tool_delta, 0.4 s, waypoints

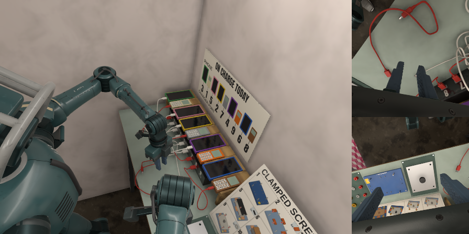R 33 598 223, 0 100 0, -33 0 94, 110. L 8 777 567, 13 99 -10, 62 0 79, 26. Base. Camera 866, 6 67 74, 100 -9 0

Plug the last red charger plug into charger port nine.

R500500500500500500500 L429454521489485448500 B500500500
